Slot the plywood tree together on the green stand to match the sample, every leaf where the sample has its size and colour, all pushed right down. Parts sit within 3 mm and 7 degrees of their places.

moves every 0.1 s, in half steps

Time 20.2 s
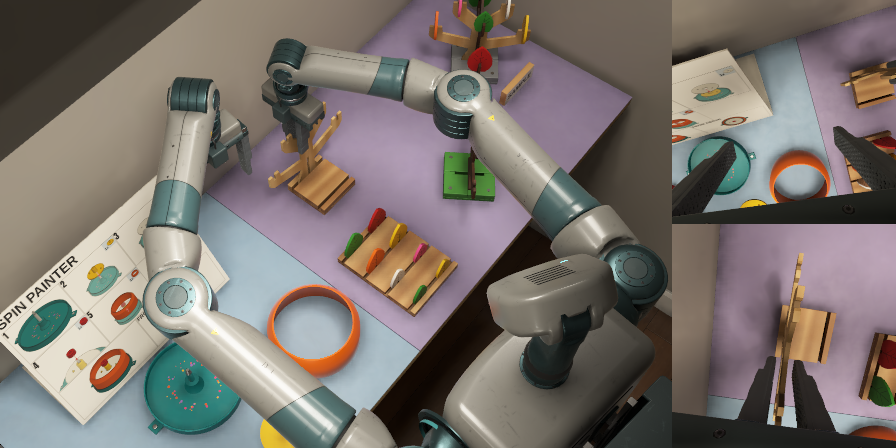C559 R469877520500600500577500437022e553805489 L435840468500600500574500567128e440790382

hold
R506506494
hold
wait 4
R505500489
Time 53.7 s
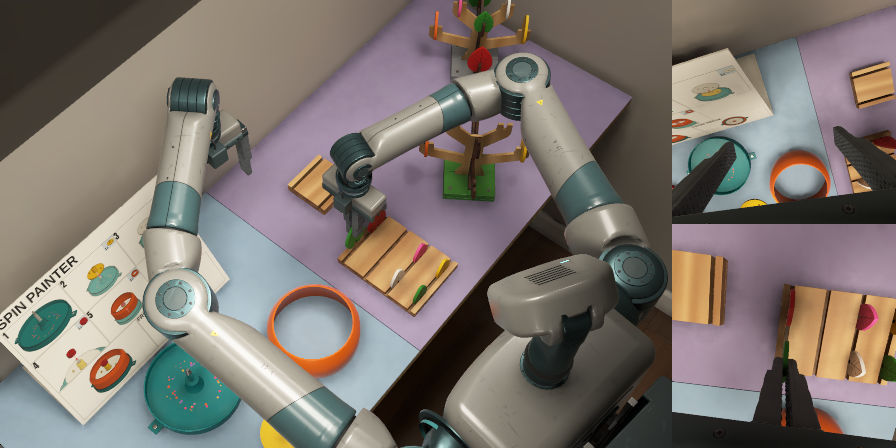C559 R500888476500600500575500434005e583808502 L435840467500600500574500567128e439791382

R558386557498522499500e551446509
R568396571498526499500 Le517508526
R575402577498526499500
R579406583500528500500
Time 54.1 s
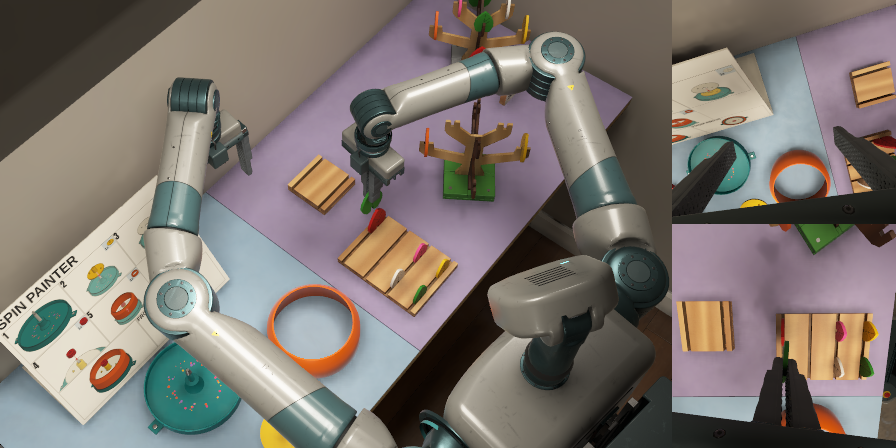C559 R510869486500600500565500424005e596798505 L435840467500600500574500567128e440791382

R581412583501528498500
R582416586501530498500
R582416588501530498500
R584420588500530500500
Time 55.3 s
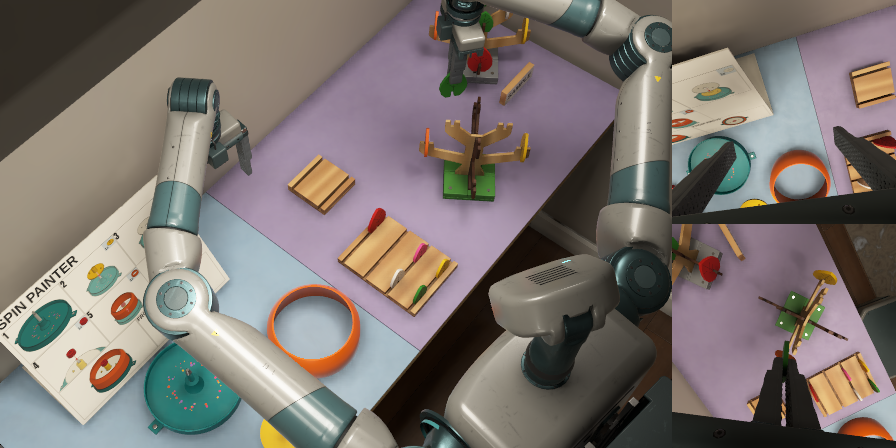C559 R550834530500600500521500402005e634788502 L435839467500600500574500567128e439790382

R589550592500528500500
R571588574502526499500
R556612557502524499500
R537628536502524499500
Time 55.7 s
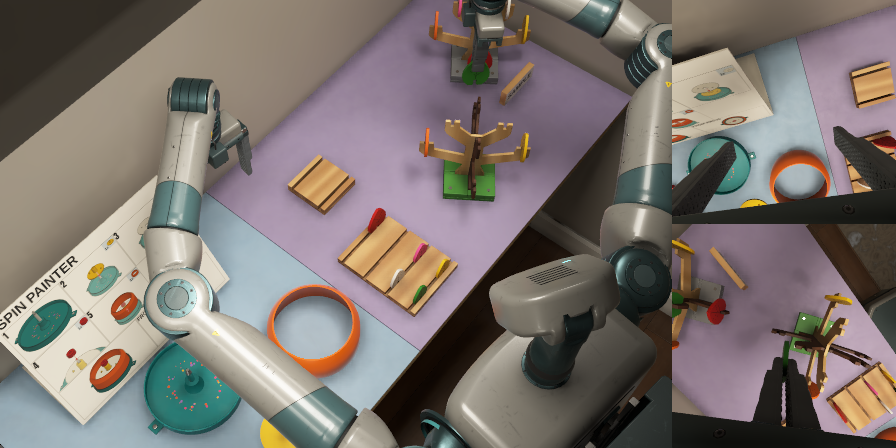C559 R564842545500600499505499400005e640793501 L435840467500600500574500567128e439791382

R525626522502520501500
R514606510502516501500
R508578502499512502500e472526510
R504546499
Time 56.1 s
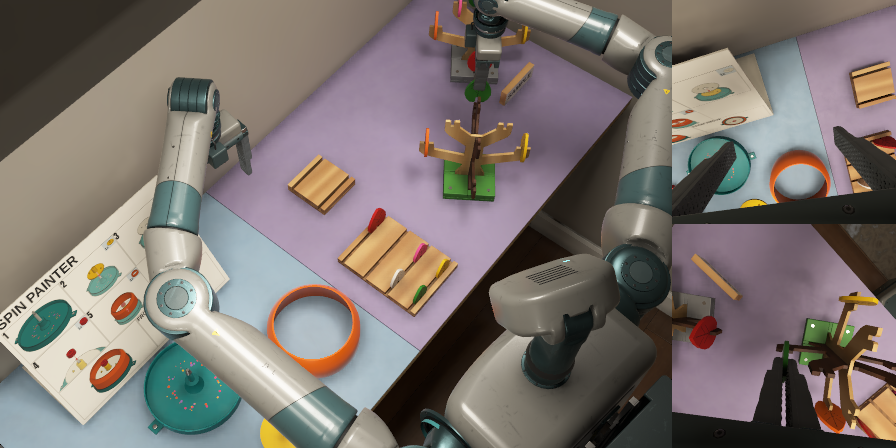C559 R568863549500600500493500400005e643800501 L435840467500600500574500567128e439791382

hold
hold
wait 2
R502502499
R502506499502498501500
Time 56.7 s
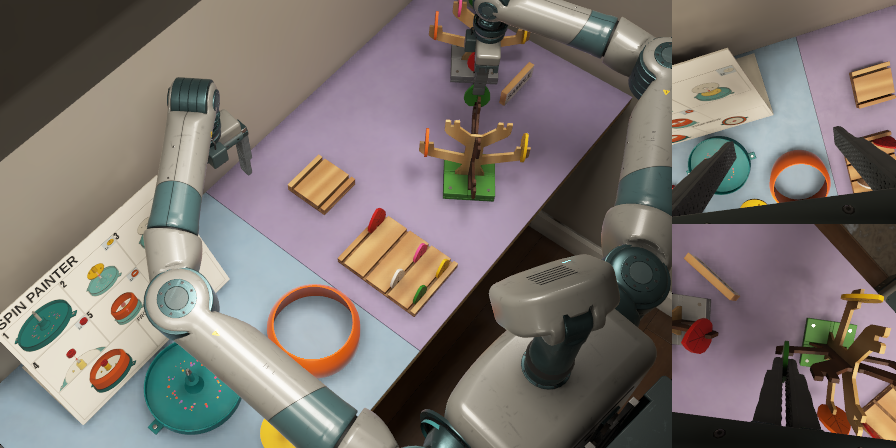C559 R568866549500600500491500400005e643801501 L435840467500600500574500567128e439791382

R502510499
R502514499
R504516499
R504516499
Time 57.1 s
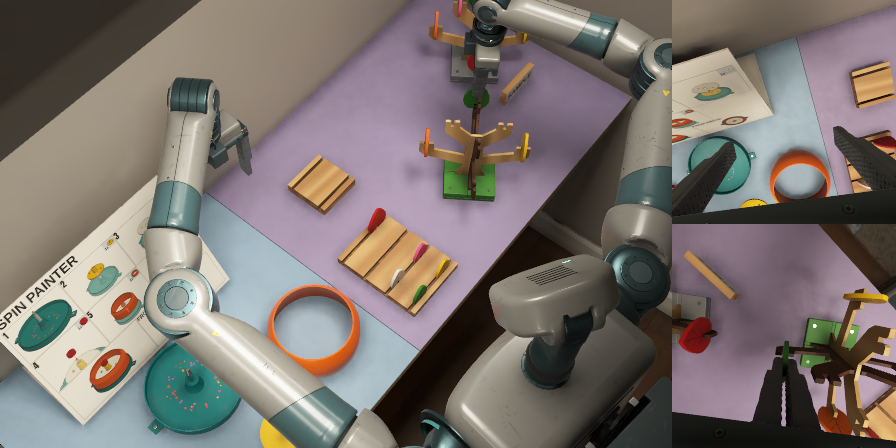C559 R568868549500600500492500400005e644801501 L435840467500600500574500567128e439791382

R504516499
R502516499
R502516499
R502516499
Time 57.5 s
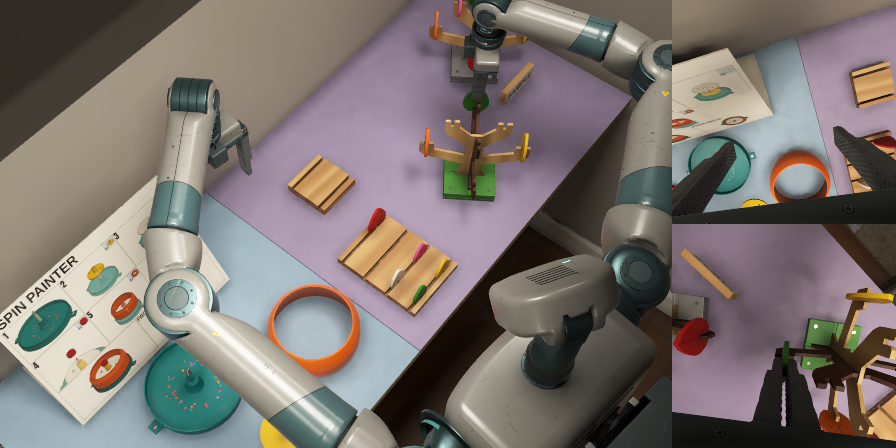C559 R567870549500600500492500400005e644802501 L435840467500600500574500567128e439791382

R504516499
R504516499
R504516499
R502516499
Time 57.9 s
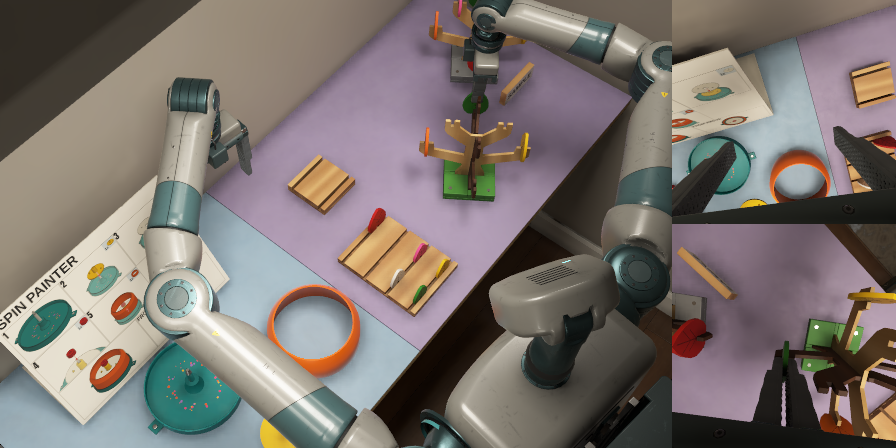C559 R568873549500600500492500400005e644803501 L435840467500600500574500567128e439791382

R502516499
R502516499
R502514499
hold
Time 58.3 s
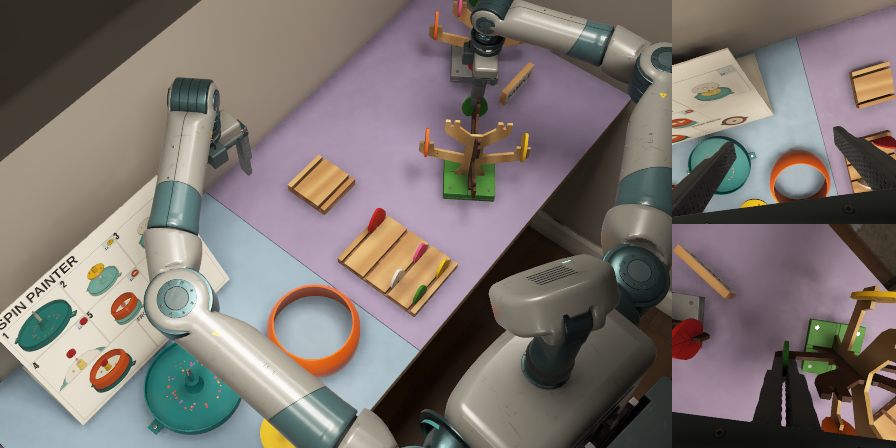C559 R567875549500600500492500400005e644804502 L435840467500600500574500567128e439791382

hold
hold
R504502499
hold
R504502499500500500517
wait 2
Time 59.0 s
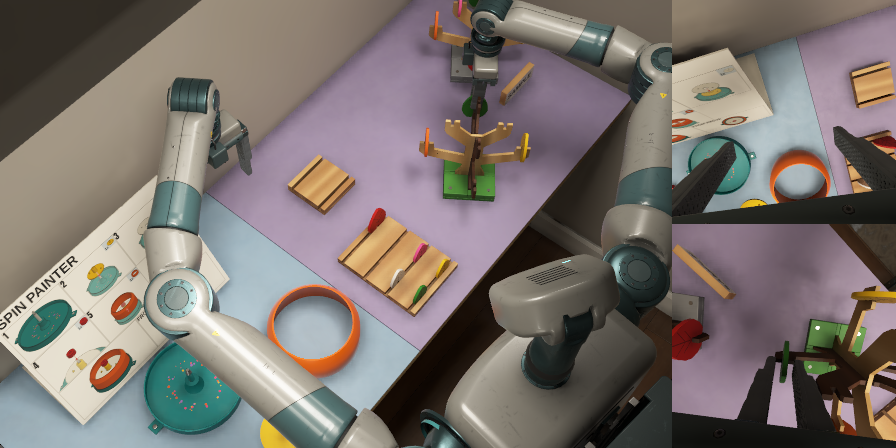C559 R568875549500600500492500400022e644804502 L435840467500600500574500567128e439791382

hold
R502498499
R502480499
R502454499
R503416497500494500500
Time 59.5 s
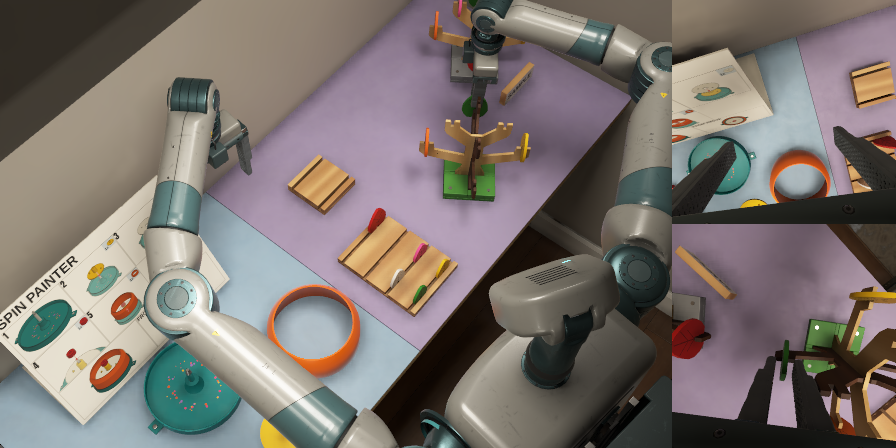C559 R568874549500600500492500400022e644804502 L435840467500600500574500567128e439791382

R499386496500488500500e455460509
R493368488500480500500e451450508
R484366478500476500500e441444509
R467382458501472498500e434450509
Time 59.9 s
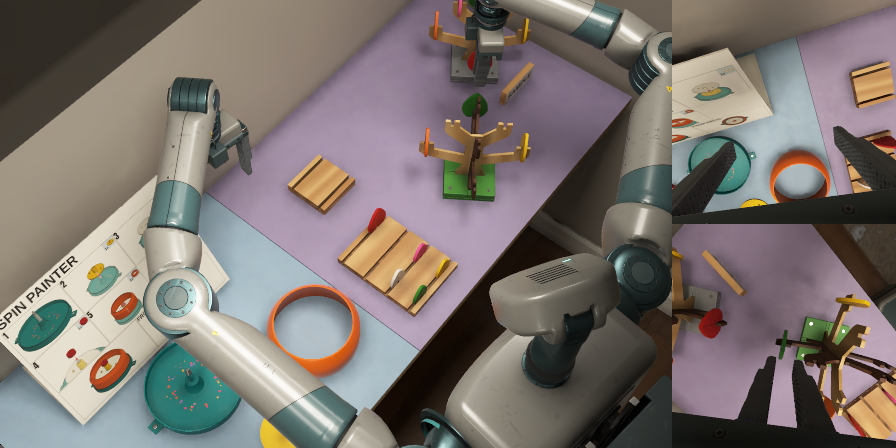C559 R566852548499600501502501400022e643796501 L435839467500600500574500567128e439790382

R450404439499468498500e426458511
R430450420499466498500e423472512
R420496406498464499500e420490515
R419540404500464500500e424508516
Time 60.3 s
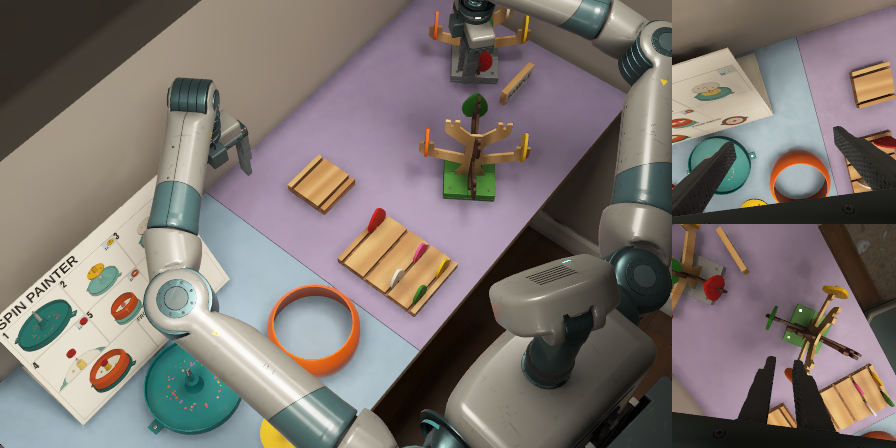C559 R557840538500600501518501402022e636790502 L435840467500600500574500567128e439790382

R420564406500464500500e421522518
R424582412498464499500e419528517
R426588415498462501500e418532517
R428594415498462501500
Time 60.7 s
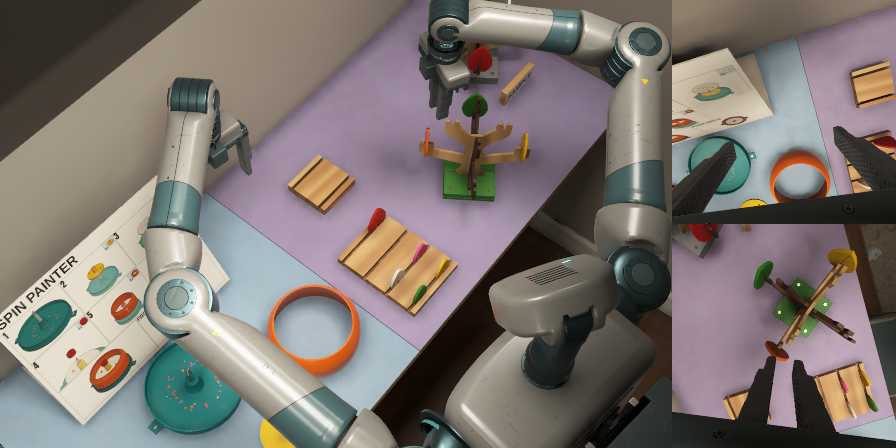C559 R543851523501600501538501408022e628793504 L435840467500600500574500567128e439791382

R429594418498462501500
R431596418499464502500
R431596418499464502500
R429594418499466502500e400542505
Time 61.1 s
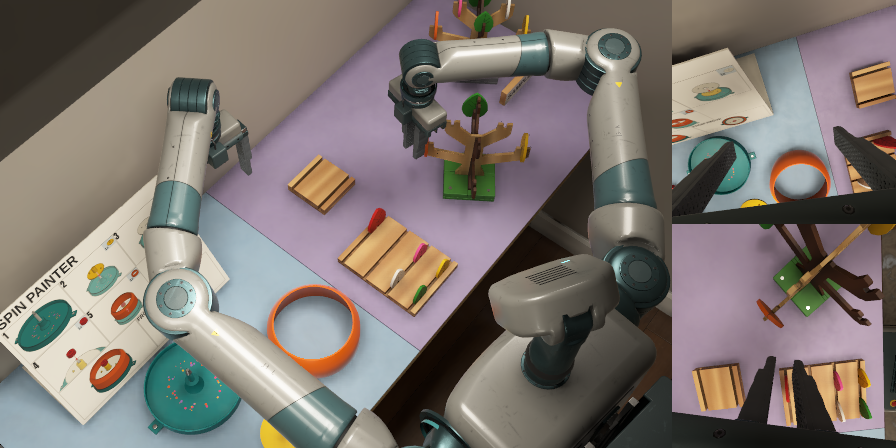C559 R531866510501600501557500418022e618800506 L435840467500600500574500567128e439790382

R429592418498468501500
R431586418498470501500
R435578424499474502500
R450564439500480500500
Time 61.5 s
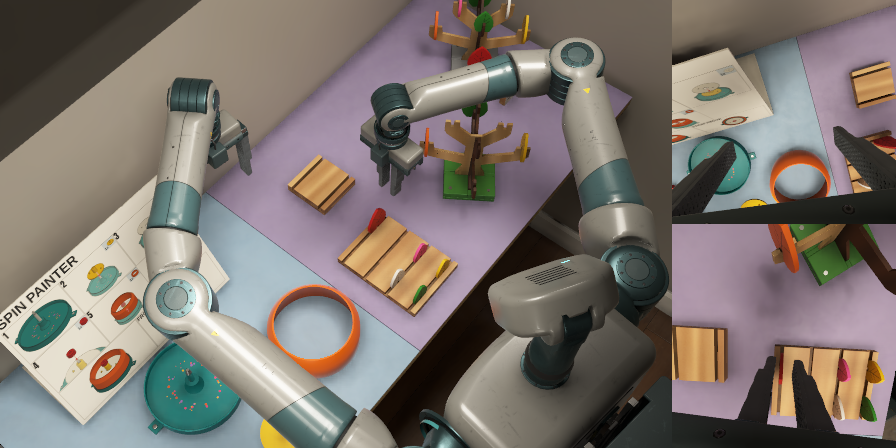C559 R517883495501600500573500431022e604806506 L435840467500600500574500567128e439790382

R465548458500486500500
R482530476
hold
hold
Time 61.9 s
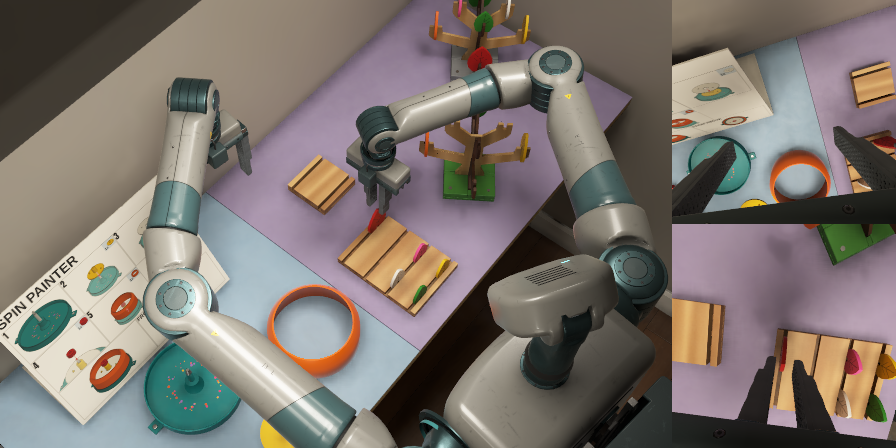C559 R512889490501600500577499436022e597809505 L435840467500600500574500567128e439790382

hold
hold
R502520501499500502500
R500542500
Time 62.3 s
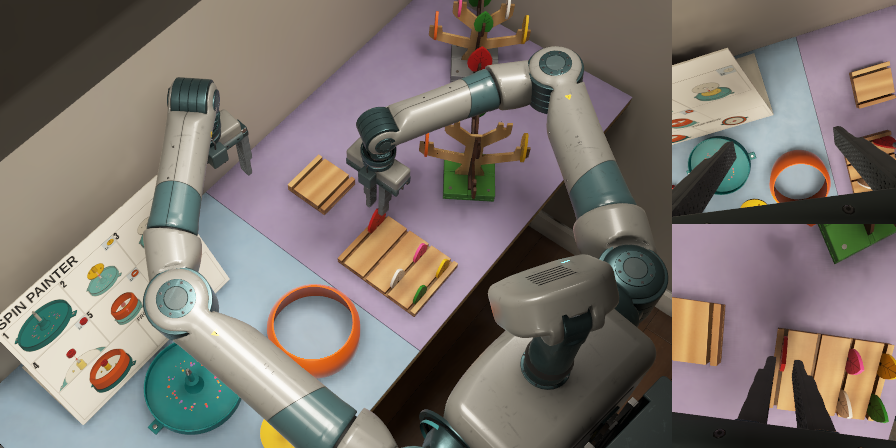C559 R512889489501600500577500436022e597809505 L435839467500600500574500567128e439790382

R502558501499500502500
R502556499
R502538499
hold
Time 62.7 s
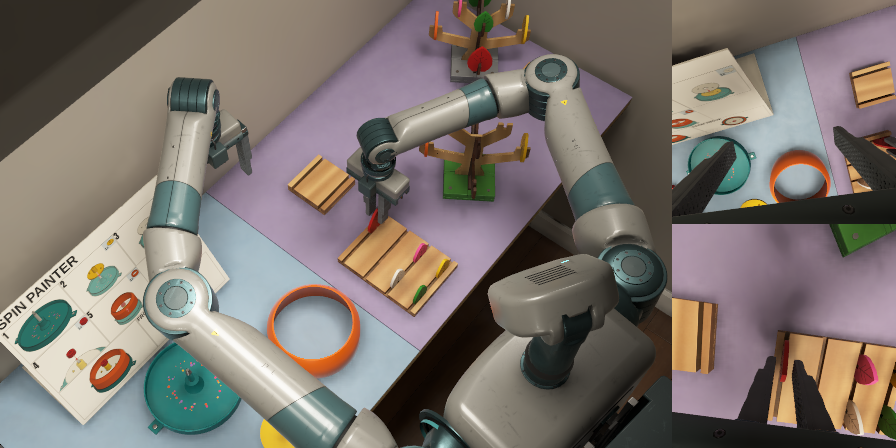C559 R512899489500600500577500436022e597815505 L435840467500600500574500567128e439790382

hold
hold
R504502499501500502478
hold
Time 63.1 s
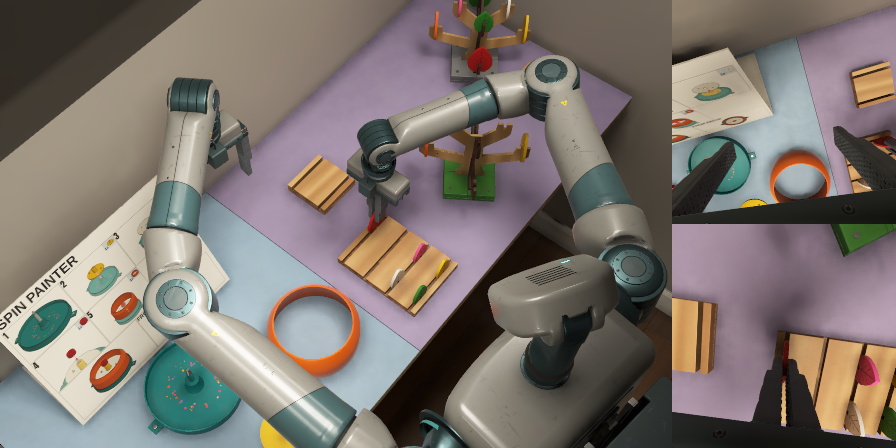C559 R512899489500600500577500436005e597815505 L435840467500600500574500567128e439790382

hold
R502502499500500500500
R502498499
R502482501e472494496
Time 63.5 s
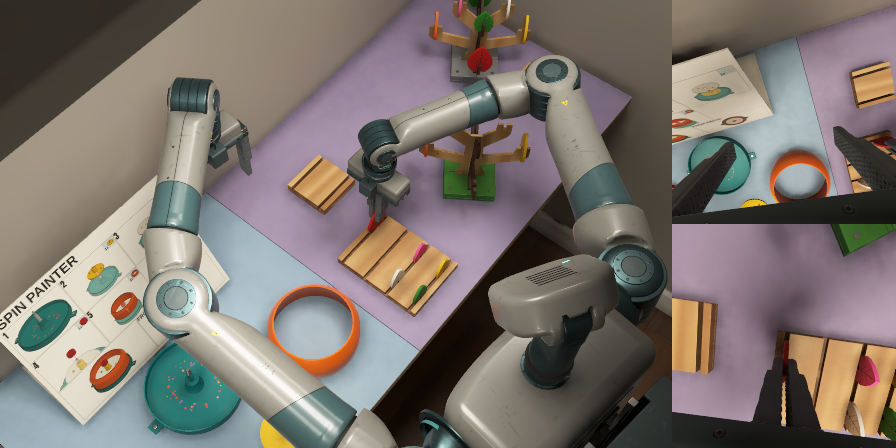C559 R512899489499600500577501436005e597815505 L435840467500600500574500567128e439790382

R504458499500502500500e478478497
R514426502500514500500
R529406502500528500500
R550402507500540500500
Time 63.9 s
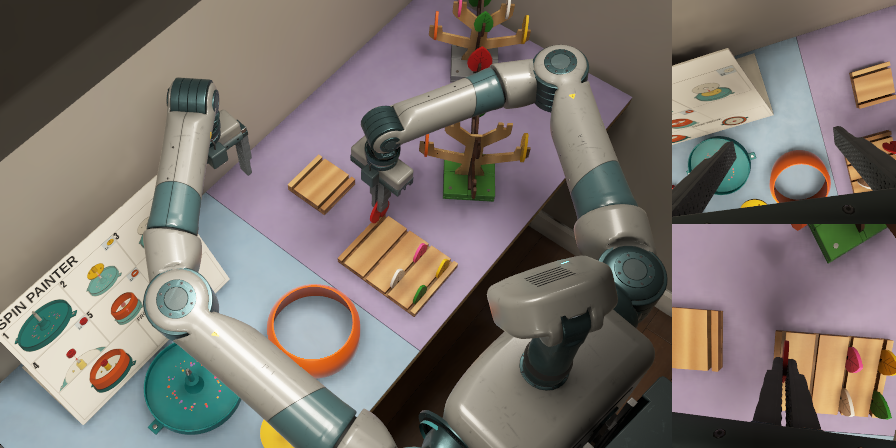C559 R514887490499600500570501429005e599809506 L435840467500600500574500567128e440791382

R569414508500544500500
R583430511500546500500
R586442512498546499500
R589450510498546499500e559482499
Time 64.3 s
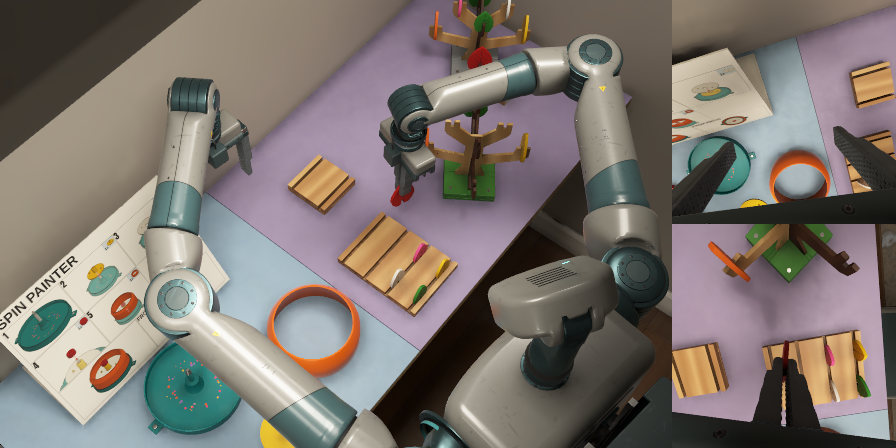C559 R527875492499600501549501413005e612803506 L435839467500600500574500567128e440791382

R591456511499546498500e559482497
R593460512501546498500e560486495
R595464512501546498500e565490493
R598466513500546500500e568496489
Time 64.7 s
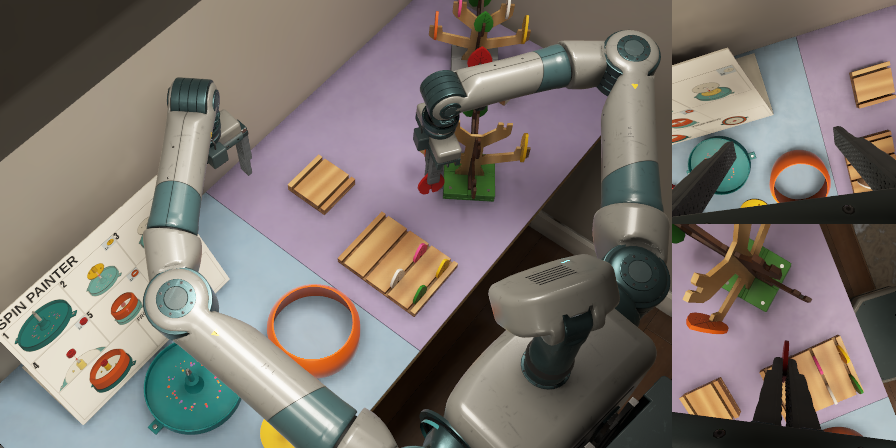C559 R542868494499600501525501403005e627799505 L435840467500600500574500567128e439790382

R600470514498546499500e571494486
R605476513498544499500
R600486514498540499500
R583502511501532498500
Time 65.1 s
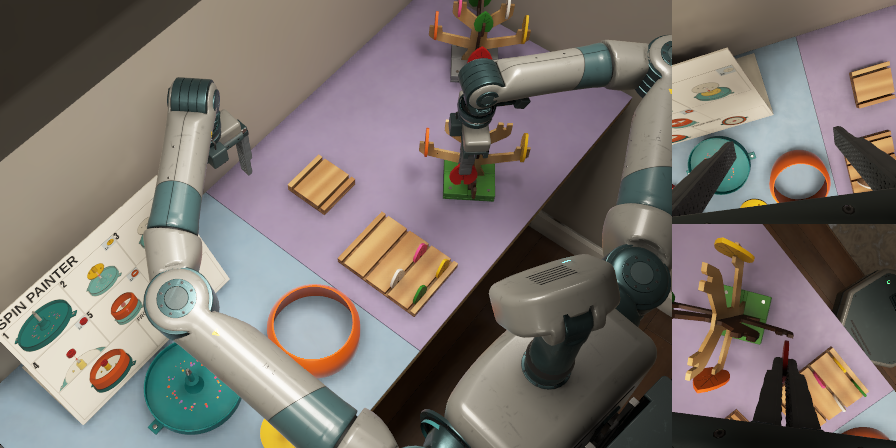C559 R558864496499600501500501400005e645799501 L435839467500600500574500567128e439790382

R558514507501522498500
R532516504501512498500
hold
hold
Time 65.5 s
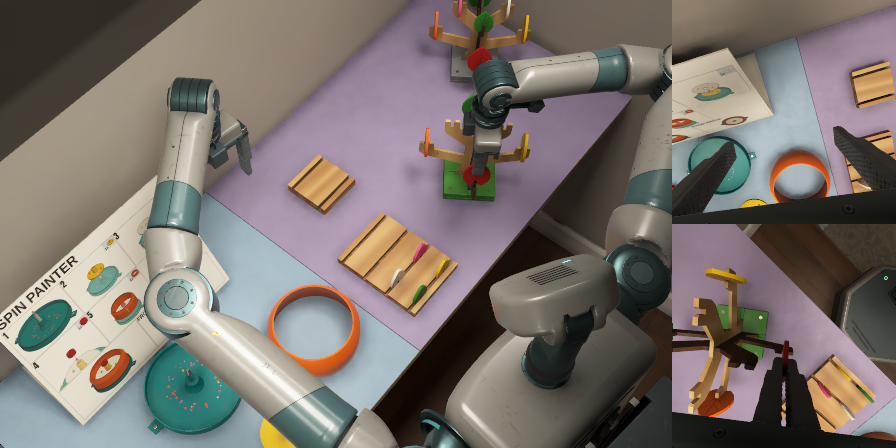C559 R563866497500600501492501400005e651801499 L435840467500600500574500567128e439790382

R504502499
hold
hold
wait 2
R502504499498500501500
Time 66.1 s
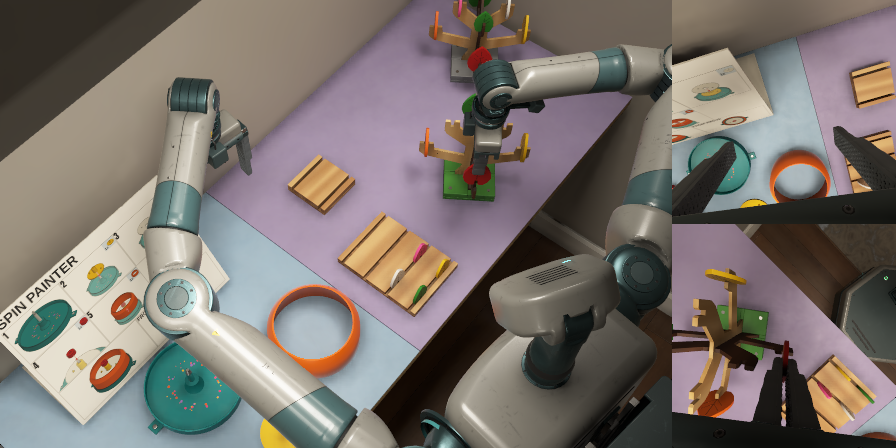C559 R563866497500600501492501400005e651801499 L435840467500600500574500567128e439790382

R504508499
R504512499
R504514499
R502516499
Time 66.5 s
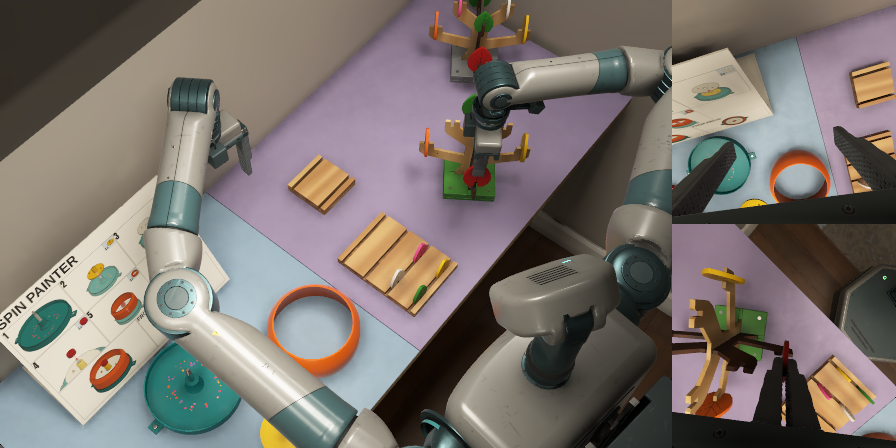C559 R564867497500600500492500400005e652801498 L435840467500600500574500567128e439790382

R502516499
R502516499
R502516499
R504516499
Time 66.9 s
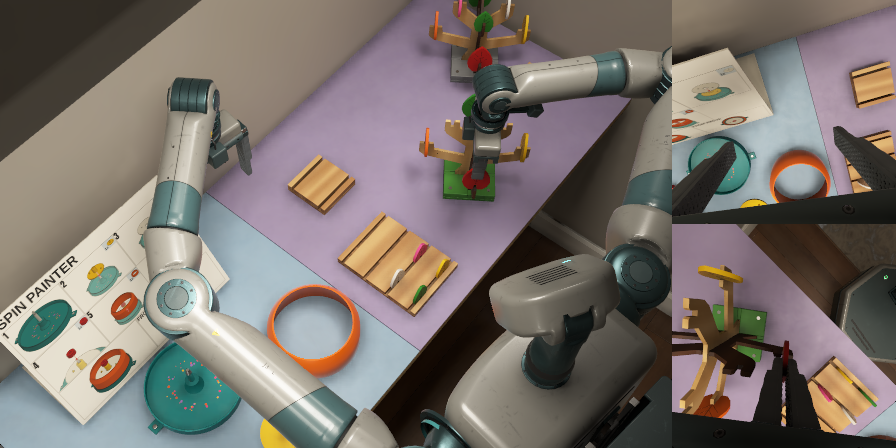C559 R563870497500600500492500400005e652802499 L435840467500600500574500567128e439790382

R504516499
R504516501
R502516501
R502516499
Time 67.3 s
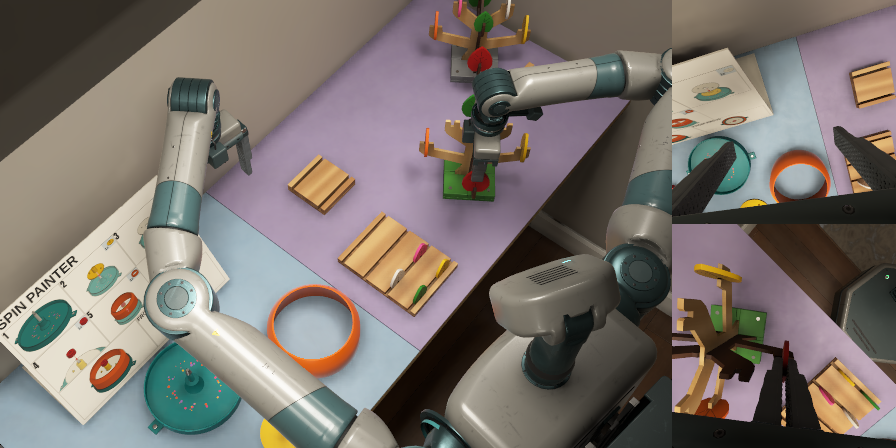C559 R563872497500600500492500400005e652803499 L435840467500600500574500567128e439790382

R502516499
R502516499
R504516499
hold
